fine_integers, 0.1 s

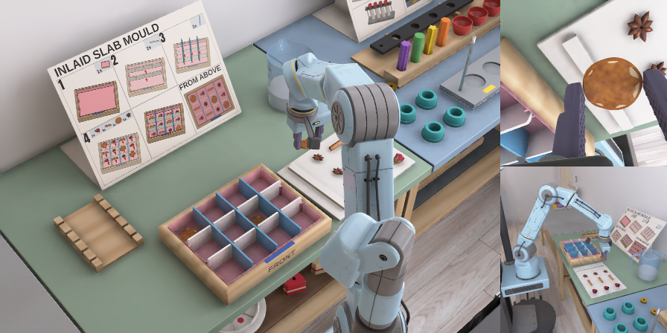R 493 -232 873, 1 0 -100, -26 -97 0, 43. Base. Camera -341 642 2014, 53 -46 -71, -65 -76 0
49256,-23230,87253,31121,-4080,109,4261,0,0,0

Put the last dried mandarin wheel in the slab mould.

45926,-19298,87253,30747,-6518,-10,3674,3,-18,-1
